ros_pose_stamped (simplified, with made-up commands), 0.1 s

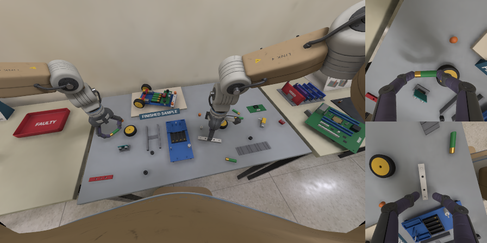R 379 -127 880, -1 0 -100, -95 30 1, 26, tips 0 -22 146, 0 21 146. L 407 335 854, 1 0 -100, 77 -64 1, 43, tips 0 29 146, 0 -30 146. Base. Head 0 54. Camera 94 1 1374, 58 0 -81, 0 -100 0
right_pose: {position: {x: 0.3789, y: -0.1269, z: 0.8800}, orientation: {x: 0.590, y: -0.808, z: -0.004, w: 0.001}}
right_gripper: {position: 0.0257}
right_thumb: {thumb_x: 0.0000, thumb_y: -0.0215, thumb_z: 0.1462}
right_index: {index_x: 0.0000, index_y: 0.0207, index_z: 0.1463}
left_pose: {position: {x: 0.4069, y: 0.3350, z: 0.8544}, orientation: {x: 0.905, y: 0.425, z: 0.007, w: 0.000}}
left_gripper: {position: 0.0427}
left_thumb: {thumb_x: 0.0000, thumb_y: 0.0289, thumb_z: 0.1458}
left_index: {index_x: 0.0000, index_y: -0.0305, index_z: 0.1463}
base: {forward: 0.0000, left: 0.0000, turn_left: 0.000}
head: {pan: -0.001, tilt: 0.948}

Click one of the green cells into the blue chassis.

right_pose: {position: {x: 0.3834, y: -0.1351, z: 0.8587}, orientation: {x: 0.641, y: -0.767, z: -0.001, w: -0.001}}
right_gripper: {position: 0.0255}
right_thumb: {thumb_x: 0.0000, thumb_y: -0.0214, thumb_z: 0.1462}
right_index: {index_x: 0.0000, index_y: 0.0209, index_z: 0.1463}
left_pose: {position: {x: 0.4021, y: 0.2797, z: 0.8577}, orientation: {x: 0.863, y: 0.506, z: 0.000, w: 0.002}}
left_gripper: {position: 0.0283}
left_thumb: {thumb_x: 0.0000, thumb_y: 0.0132, thumb_z: 0.1410}
left_index: {index_x: 0.0000, index_y: -0.0057, index_z: 0.1384}
base: {forward: 0.0002, left: 0.0001, turn_left: 0.000}
head: {pan: 0.001, tilt: 0.948}
